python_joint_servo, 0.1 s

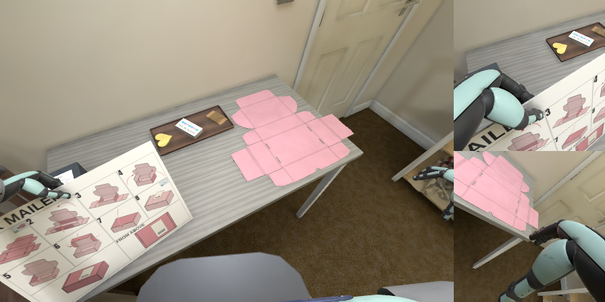R joints -34 47 41 124 91 -84 18, 247 -507 1032, 0 0 -100, 100 0 0, 81, tips 13 -10 103, 18 89 104, 3 90 105. L joints -3 28 31 130 108 -136 98, 313 346 1047, -7 -63 -77, -84 -37 39, 0, tips 14 -32 104, 18 -42 105, 3 -41 104. Torso joints 371. Base. Head -5 52. Camera 76 -6 1493, 59 -5 -80, -8 -100 0
right.servo_j([-0.593, 0.813, 0.720, 2.164, 1.592, -1.470, 0.307])
right.gripper.move(0.081)
right.move_thumb(0.013, -0.010, 0.103)
right.move_index(0.018, 0.089, 0.104)
right.move_middle(0.003, 0.090, 0.105)
left.servo_j([-0.051, 0.482, 0.537, 2.265, 1.889, -2.380, 1.704])
left.gripper.move(0.000)
left.move_thumb(0.014, -0.032, 0.104)
left.move_index(0.018, -0.042, 0.105)
left.move_middle(0.003, -0.041, 0.104)
torso.move(0.371)
base.move(0.000, 0.000, 0.000)
head.move(-0.079, 0.912)

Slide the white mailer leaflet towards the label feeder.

right.servo_j([-0.594, 0.814, 0.721, 2.165, 1.593, -1.471, 0.308])
left.servo_j([-0.094, 0.517, 0.644, 2.208, 1.970, -2.390, 1.618])
left.move_thumb(0.014, -0.053, 0.095)
left.move_index(0.016, -0.028, 0.098)
left.move_middle(0.004, -0.037, 0.102)
